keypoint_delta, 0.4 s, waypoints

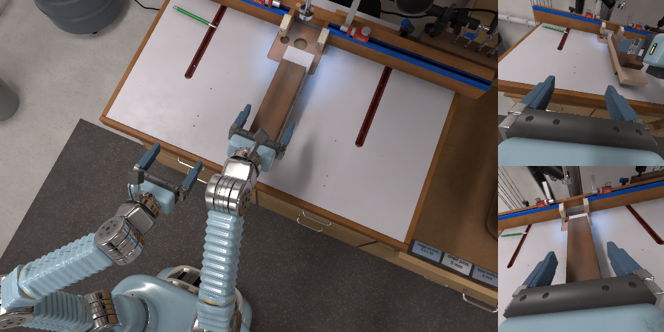R 26 868 330, 36 42 83, 92 0 -40, 94. L -179 888 247, 37 41 83, 91 0 -41, 94. Camera 1952, -2 97 25, 100 2 0

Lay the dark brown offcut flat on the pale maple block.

R503483416502499499501499498 L500500500500500500500500500
